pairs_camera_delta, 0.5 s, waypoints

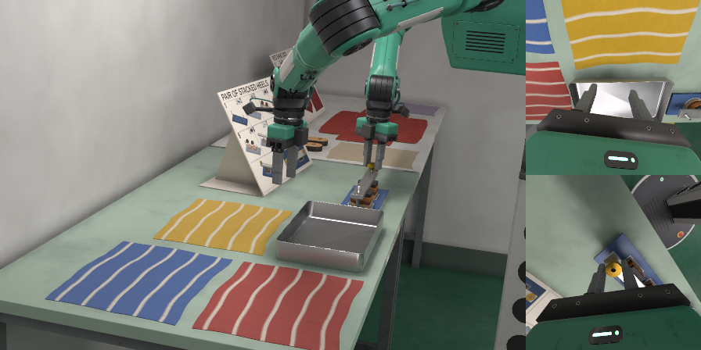R 303 -32 2175, -7 96 26, 68 24 -70, 29. L 48 1 1764, -6 96 27, 46 -21 86, 61. Base. Camera 614, 6 -96 -26

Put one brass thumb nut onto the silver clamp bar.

R: position x=+0 y=+3 z=+1 rotation rx=+0.0 ry=+0.0 rz=+0.1 grip=-17 | L: position x=+0 y=+0 z=+0
